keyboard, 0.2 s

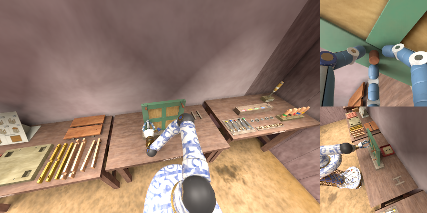R -105 728 576, -18 0 98, 1 100 0, 30, tips 0 -23 146, 21 12 146, -20 12 146. Base. Head -10 43. Camera 943, 0 68 73, 100 0 0

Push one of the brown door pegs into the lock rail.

> d8 r2 s19 k1 j1 index -2 -2 -1
